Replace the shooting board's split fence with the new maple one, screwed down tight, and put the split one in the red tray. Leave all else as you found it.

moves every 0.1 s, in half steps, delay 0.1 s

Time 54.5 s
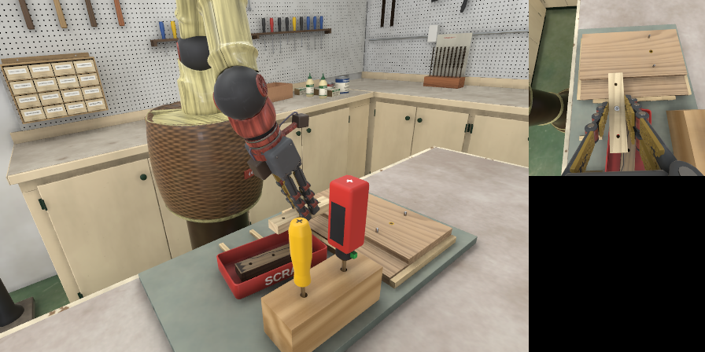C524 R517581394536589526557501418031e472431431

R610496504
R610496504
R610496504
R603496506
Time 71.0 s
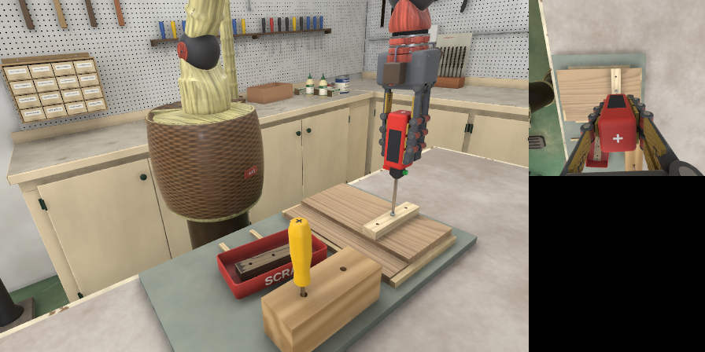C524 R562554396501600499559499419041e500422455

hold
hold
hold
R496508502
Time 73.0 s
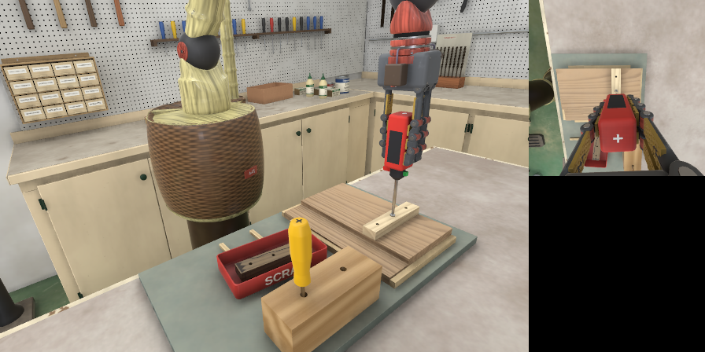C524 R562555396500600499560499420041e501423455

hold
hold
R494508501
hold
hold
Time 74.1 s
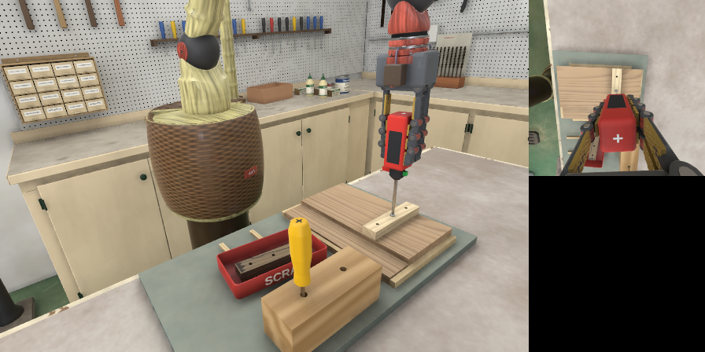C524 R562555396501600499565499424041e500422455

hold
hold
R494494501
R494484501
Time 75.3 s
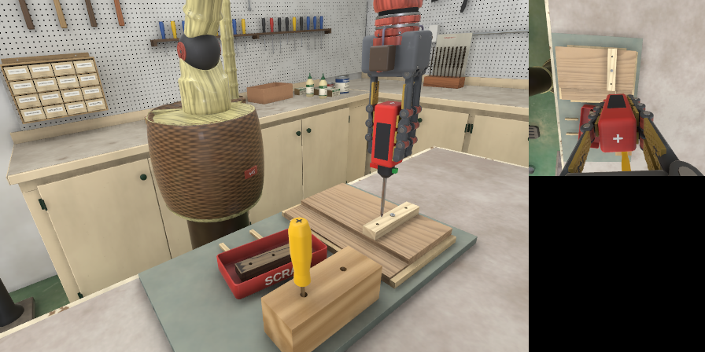C524 R549547380501600499564499423041e493420451

R423486410499506502500
R425488414499506502500
R430488418500506500500
R436492426499506502500
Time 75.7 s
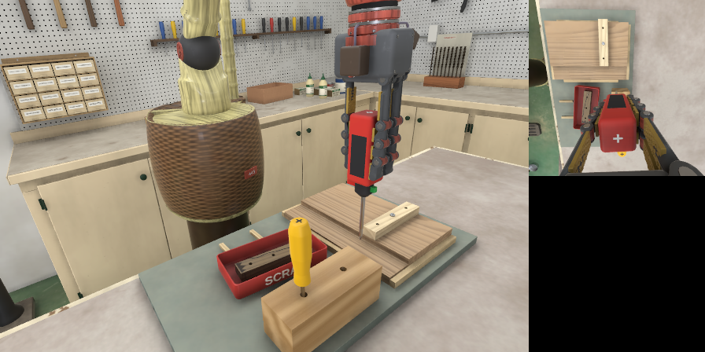C524 R532545359501600500560500420041e485425439

R454498445
R471508469499502502500
R489510488
R496508499
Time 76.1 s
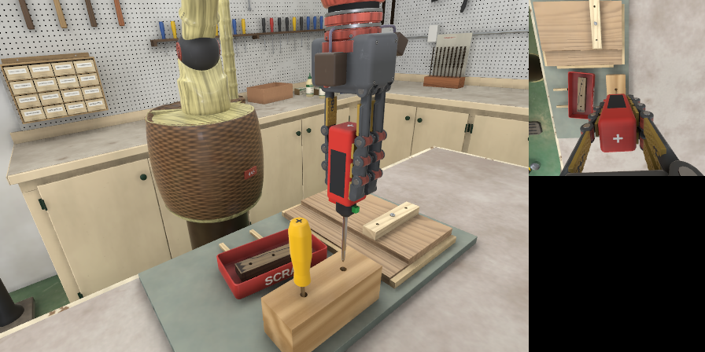C524 R526547350501600500559500419041e483428434

R499502504
hold
hold
hold
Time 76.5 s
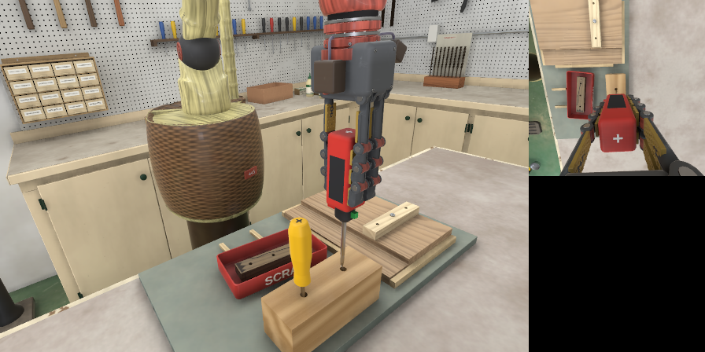C524 R526548350500600500559500419041e483428434

hold
hold
R502494507
hold
hold
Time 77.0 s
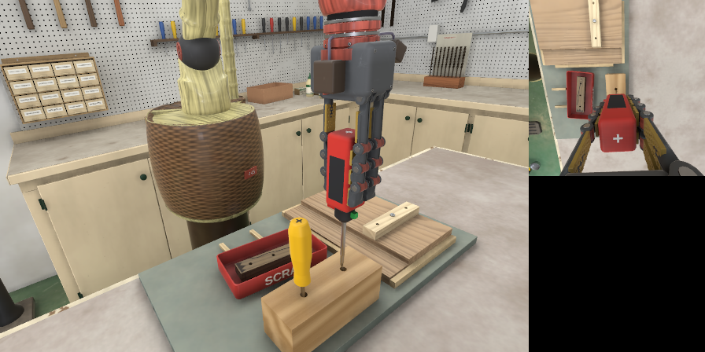C524 R526548350500600500559500419041e483428434

hold
R502498507
R505502509
R505510509
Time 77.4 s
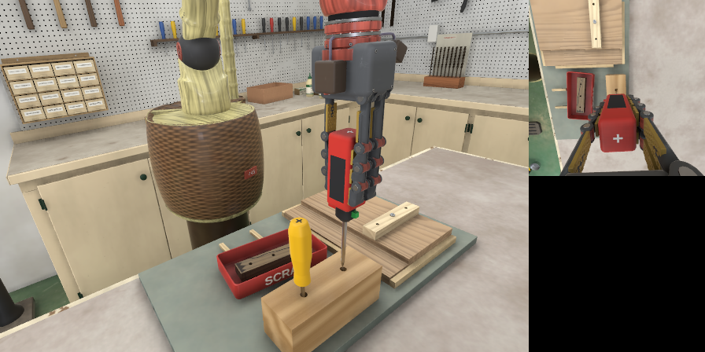C524 R526548351500600500559500419041e483428434

R502518507
R499532504
R500546503
R500556503
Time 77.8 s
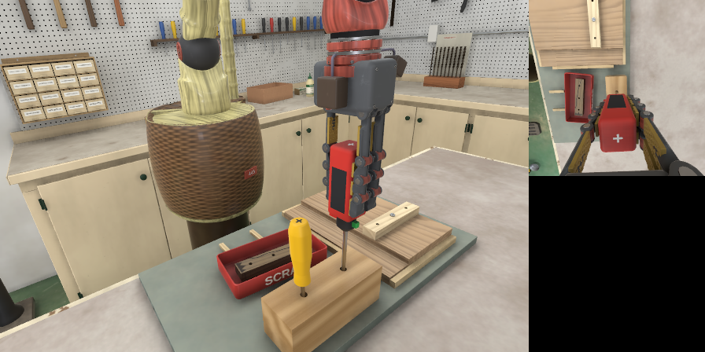C524 R526554352500600499559500419041e484430433

R502554504
R501538506500500497500
R501520506
R501504506
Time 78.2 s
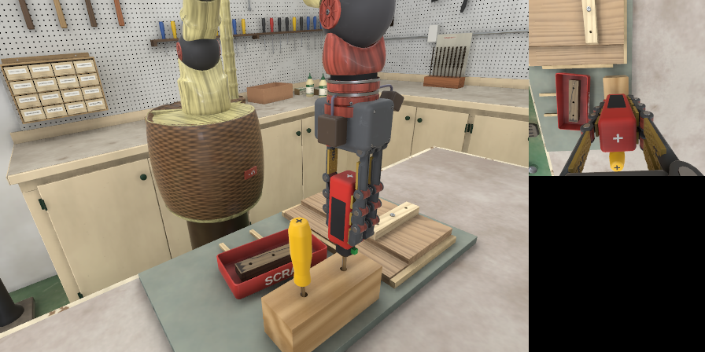C524 R526565351500600499559499419041e486435430

R501500506
hold
hold
hold
R500494503500500500500
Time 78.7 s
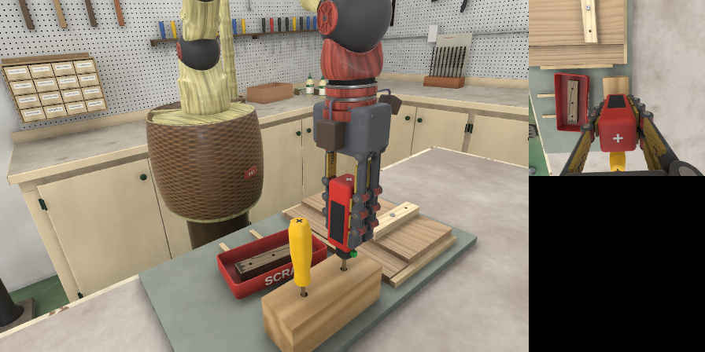C524 R526566351500600499559499419041e486436429

hold
hold
hold
R499494504
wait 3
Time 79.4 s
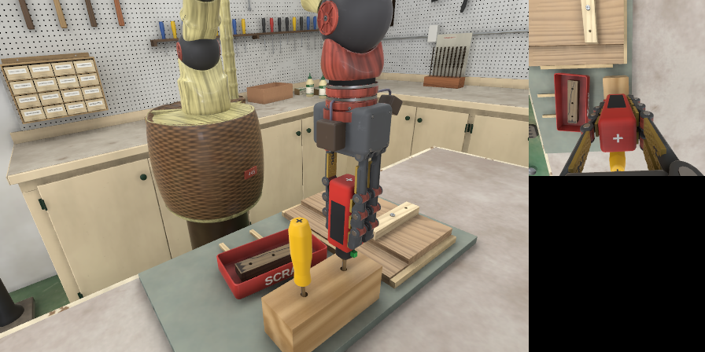C524 R526566351500600499559499419041e486436429

R499496504500500500513
hold
hold
hold
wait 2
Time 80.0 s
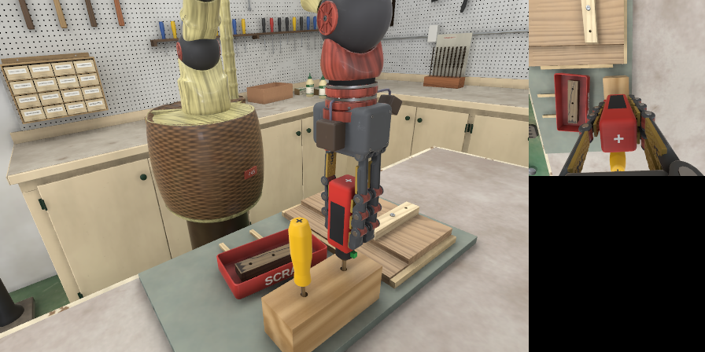C524 R526566351500600499559499419052e486436429

hold
hold
R500498503499500502526
R502502504495500506500
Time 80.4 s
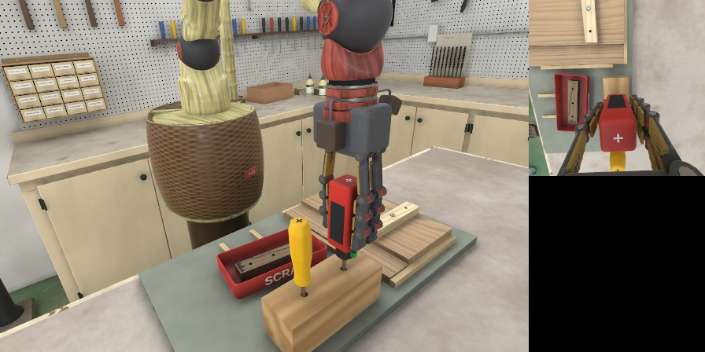C524 R526566351500600499559499419058e486436429

R505508507489500514500
R507514508482500522500
R508518506480500528500
R506520505478500531500
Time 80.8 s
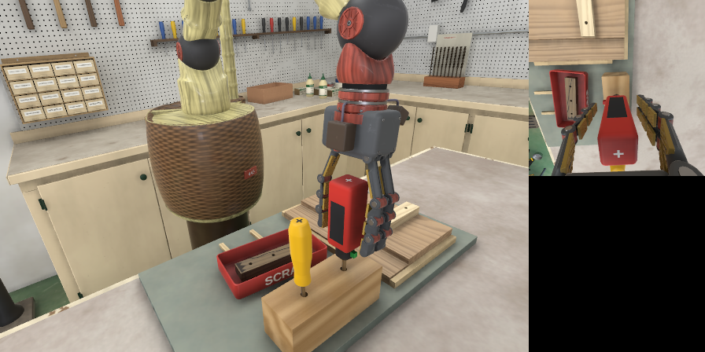C524 R527569352486599490559500419080e492438431

R506520502475500531500
R505520504475500531500
R505518504477500528500
R506512502482500522500
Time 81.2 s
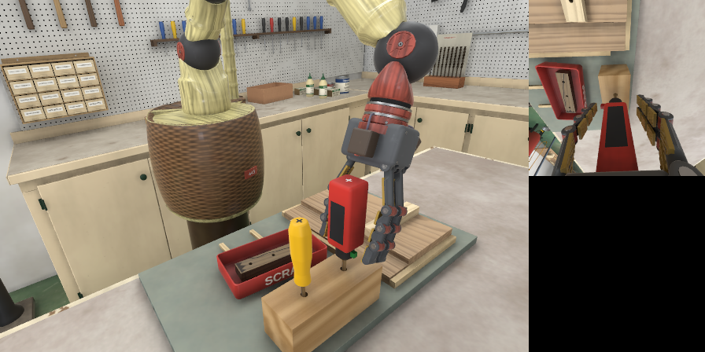C524 R528574352468592476559500419080e500442433

R508506496489500514500
R509502492
R510498488
R508496486
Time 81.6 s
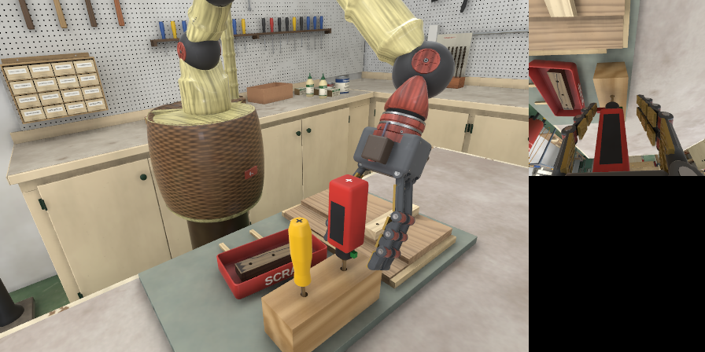C524 R530575351460587471559500419081e505447434

R506498489
hold
R500496500
hold
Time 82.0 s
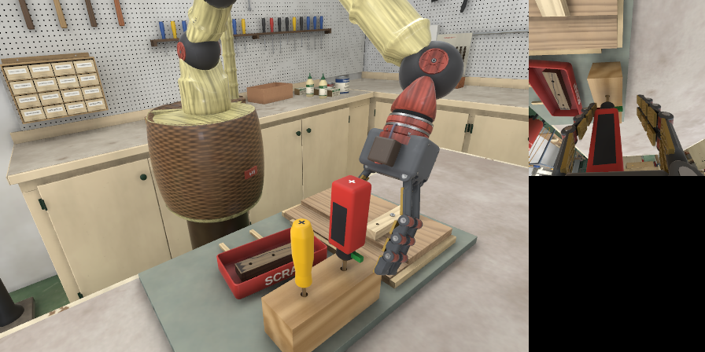C524 R531575349460587471559500419081e506449433

hold
R494496513
R494494526
R519484541
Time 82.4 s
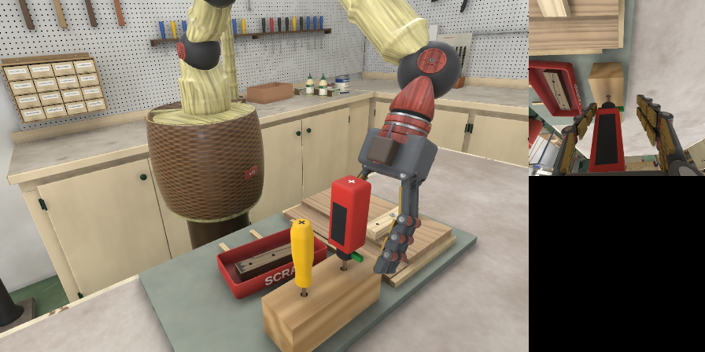C524 R530575350460587471559500419080e506448433

R545468549499500502540
R556450561499500502540
R547432569500500500540
R519414569500500500540
